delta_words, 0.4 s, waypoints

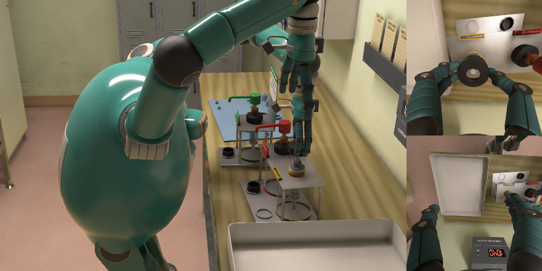R 201 419 1059, 0 100 0, -13 0 99, 126, tips 0 -75 146, 12 74 147, -12 74 147. L 258 642 1276, 0 100 -1, -2 1 100, 46, tips 0 31 145, 12 -32 146, -12 -32 147. Base. Camera 868, 0 43 90, 100 0 0

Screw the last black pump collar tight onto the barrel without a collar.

R up 1 tipaway 0 L left 1 down 39 tipaway 0 close 15t500473490i500522494m500523493 B500500500
